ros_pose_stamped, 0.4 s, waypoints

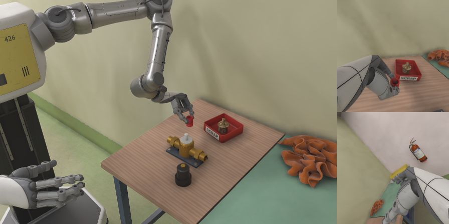R 677 -85 1130, -2 98 -18, 99 4 11, 104, tips 9 -10 133, 25 112 135, 7 113 135, -11 113 131. L 476 521 884, 59 11 -80, 18 -98 0, 10, tips 15 -32 134, 16 -69 135, 7 -47 73, -11 -44 65. Base. Camera 1276 -285 1665, -63 55 -55, 67 74 -3
right_pose: {position: {x: 0.6774, y: -0.0852, z: 1.1295}, orientation: {x: -0.507, y: -0.578, z: -0.473, w: 0.430}}
right_gripper: {position: 0.1037}
right_thumb: {thumb_x: 0.0088, thumb_y: -0.0099, thumb_z: 0.1331}
right_index: {index_x: 0.0249, index_y: 0.1122, index_z: 0.1349}
right_middle: {middle_x: 0.0065, middle_y: 0.1127, middle_z: 0.1353}
right_ring: {ring_x: -0.0114, ring_y: 0.1131, ring_z: 0.1313}
left_pose: {position: {x: 0.4764, y: 0.5208, z: 0.8837}, orientation: {x: -0.945, y: -0.086, z: -0.314, w: 0.030}}
left_gripper: {position: 0.0102}
left_thumb: {thumb_x: 0.0154, thumb_y: -0.0315, thumb_z: 0.1340}
left_index: {index_x: 0.0163, index_y: -0.0689, index_z: 0.1352}
left_middle: {middle_x: 0.0066, middle_y: -0.0469, middle_z: 0.0733}
left_ring: {ring_x: -0.0107, ring_y: -0.0435, ring_z: 0.0654}
base: {forward: 0.0000, left: 0.0000, turn_left: 0.000}

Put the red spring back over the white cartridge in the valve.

right_pose: {position: {x: 0.6771, y: -0.0853, z: 1.1296}, orientation: {x: -0.507, y: -0.578, z: -0.473, w: 0.430}}
left_pose: {position: {x: 0.5037, y: 0.4888, z: 0.9522}, orientation: {x: -0.948, y: -0.047, z: -0.314, w: 0.016}}
left_gripper: {position: 0.0000}
left_thumb: {thumb_x: 0.0164, thumb_y: -0.0450, thumb_z: 0.1300}
left_index: {index_x: 0.0189, index_y: -0.0566, index_z: 0.1313}
left_middle: {middle_x: 0.0067, middle_y: -0.0474, middle_z: 0.0684}
left_ring: {ring_x: -0.0107, ring_y: -0.0447, ring_z: 0.0614}
